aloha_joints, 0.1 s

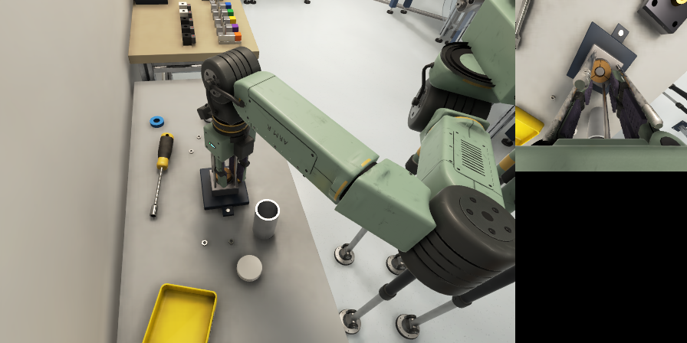R joints -76 100 82 117 77 92 -2, 636 116 67, 0 -1 -100, -64 -77 1, 28. Torso joints 601. Base. Camera 575 513 584, 1 -63 -78, -99 -11 8
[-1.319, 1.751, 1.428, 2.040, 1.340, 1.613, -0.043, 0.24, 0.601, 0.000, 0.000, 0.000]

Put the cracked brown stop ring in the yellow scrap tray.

[-1.323, 1.761, 1.409, 2.034, 1.323, 1.620, -0.036, 0.21, 0.601, 0.000, 0.000, 0.000]
